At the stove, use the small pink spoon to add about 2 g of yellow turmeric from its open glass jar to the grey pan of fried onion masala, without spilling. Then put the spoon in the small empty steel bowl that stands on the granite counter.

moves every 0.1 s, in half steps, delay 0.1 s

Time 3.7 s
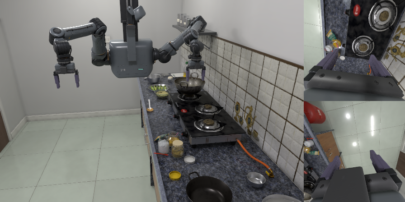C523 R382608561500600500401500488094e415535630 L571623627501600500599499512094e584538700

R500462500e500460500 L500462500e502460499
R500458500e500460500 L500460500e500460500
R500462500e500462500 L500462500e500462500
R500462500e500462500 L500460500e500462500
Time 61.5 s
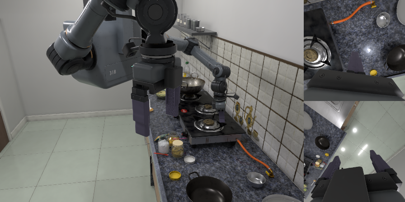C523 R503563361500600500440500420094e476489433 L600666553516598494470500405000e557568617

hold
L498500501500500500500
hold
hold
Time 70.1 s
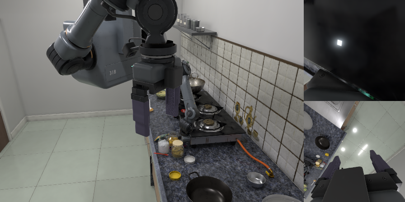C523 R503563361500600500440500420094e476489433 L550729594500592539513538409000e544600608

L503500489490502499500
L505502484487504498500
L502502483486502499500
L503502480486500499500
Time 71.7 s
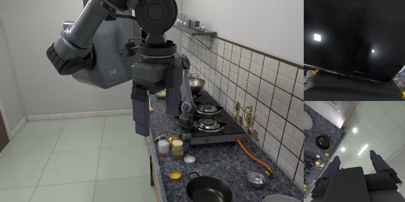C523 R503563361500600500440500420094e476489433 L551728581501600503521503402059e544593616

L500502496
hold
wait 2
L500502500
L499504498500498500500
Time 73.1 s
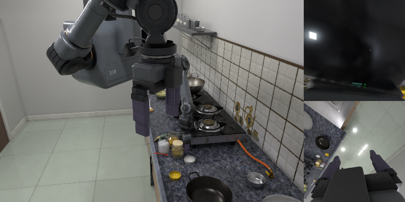C523 R503563361500600500440500420094e476489433 L551730580501600501523500403062e543594616

L500500500
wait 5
L500500500500500500460
L500500500500500500460
L500500500500500500460
hold
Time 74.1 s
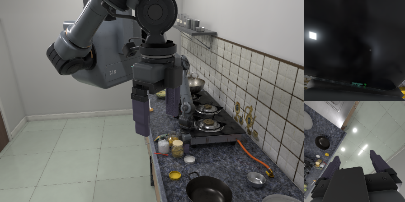C523 R503563361500600500440500420094e476489433 L551730580501600501523500403062e543594616

hold
L500500500500500500460
L500500500500500500460
hold
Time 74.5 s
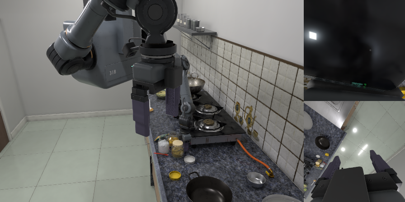C523 R503563361500600500440500420094e476489433 L551730580501600501523500403011e543594616

hold
hold
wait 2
L500490500498502501500
L500478500497504499500
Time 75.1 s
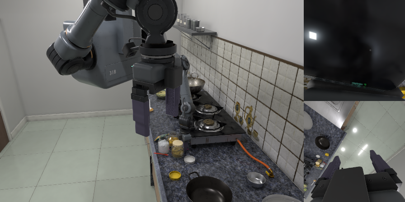C523 R503563361500600500440500420094e476489433 L551729580501600500522500402009e543593616

L501468502499506498500
L498462501500508500500
L497456499
L498448501500504500500
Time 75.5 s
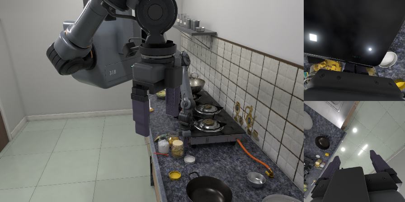C523 R503563361500600500440500420094e476489433 L550721580502600500518499402009e545586619

L498440501
L499434498
L502432495501502502500
L506432490500504500500
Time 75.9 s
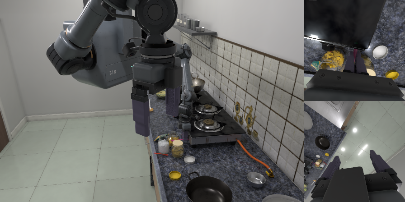C523 R503563361500600500440500420094e476489433 L550707580501600500516500401009e548574623

L518438470
L530444450501502497500
L540454435502504495500
L545462432502506495500
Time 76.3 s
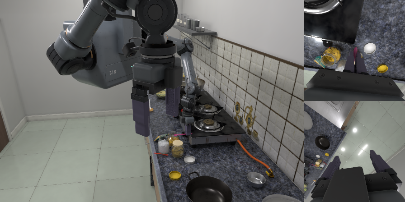C523 R503563361500600500440500420094e476489433 L556694570504600500513499401009e551570623

L553470430501508493500
L561474428501508493500
L566478428501508493500
L571480430501510490500
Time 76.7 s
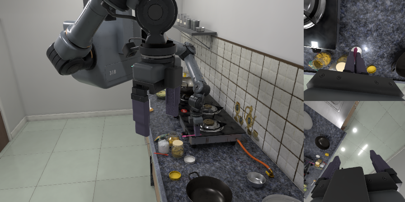C523 R503563361500600500440500420094e476489433 L569688554509600500507499400009e554577617

L573482433501512490500
L574482435501512490500
L577484436499510489500
L578486438499510489500
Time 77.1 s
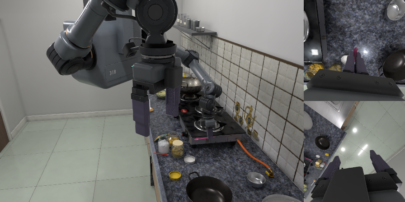C523 R503563361500600500440500420094e476489433 L586684539517599499498499400009e558585607

L577486440501512488500
L577486440499514489500
L577488440499514489500
L575490441499512489500
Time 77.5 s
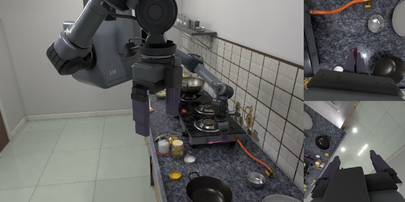C523 R503563361500600500440500420094e476489433 L603681526524597497488499401009e562590595

L572492443498512488500
L572492448498512488500
L570492449498512488500
L570492449498512488500
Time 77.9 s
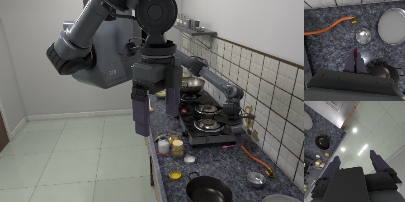C523 R503563361500600500440500420094e476489433 L618680514532594493479500402009e566592584

L568494449498514488500
L571494450496514488500
L570496453495512487500
L568496454495512487500
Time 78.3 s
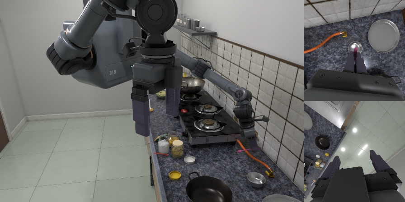C523 R503563361500600500440500420094e477489433 L634679503539591487470500405009e569592573

L562498460496514488500
L556498465496512488500
L540498476498508492500
L524500485497504495500
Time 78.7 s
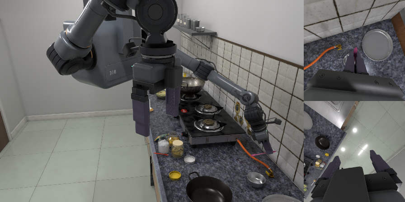C523 R503563361500600500440500420094e476489433 L646678495544588481461500408009e570591564

L512500493498502496500
hold
hold
hold
R500508500e500508500 L498508501e502504499
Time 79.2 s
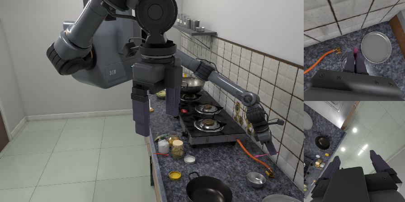C523 R503563361500600500440500420094e476489433 L647678494546587480460500408009e570591563

R500522500e500522500 L500522500e502518499
R500536500e500536500 L500536500e500534500
R500546500e503544501 L498548501e498544496
R500550500e505544502 L500550500e498544496
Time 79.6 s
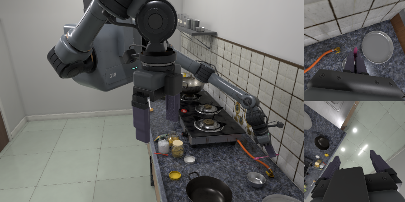C523 R503569361500600500440500420094e477496433 L647684494545587480461500408009e570598562

R498548501e504542503 L500546500e498542496
R500542500e501540502 L500540500e500540500
R500536500e500540500 L500538500e501538502
R500536500e500540500 L500538500e500540500
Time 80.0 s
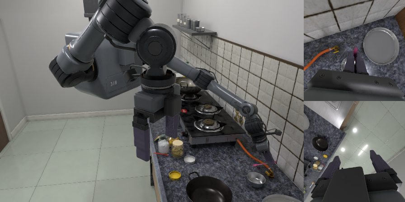C523 R503579361500600500440500420094e477505433 L647694494545587480461500408009e570607562

R500538500e500538500 L500538500e500540500
R500538500e498538501 L498538501e500538500
R500536500e497538499 L500536500e501538502
R500528500e495536498 L500528500e503536505
